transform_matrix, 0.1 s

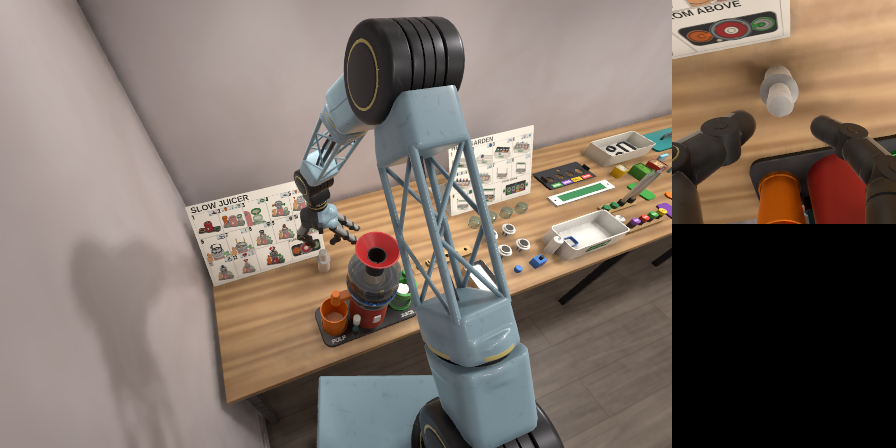R 644 243 160, 1 -5 -100, 12 -99 5, 45, tips 0 -36 176, 30 121 161, 0 33 178, -30 118 163. Base. Camera 18 203 984, 65 -1 -76, -1 -100 0
matrix: 0.993 0.121 0.006 0.644 0.121 -0.991 -0.053 0.243 0.000 0.054 -0.999 0.160; gripper: 0.045; thumb: 0.000 -0.036 0.176; index: 0.030 0.121 0.161; middle: 0.000 0.033 0.178; ring: -0.030 0.118 0.163
base: 0.000 0.000 0.000

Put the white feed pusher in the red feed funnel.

matrix: 0.993 0.121 0.009 0.644 0.121 -0.991 -0.052 0.242 0.003 0.053 -0.999 0.160; thumb: 0.000 -0.035 0.176; index: 0.030 0.126 0.156; ring: -0.030 0.124 0.157
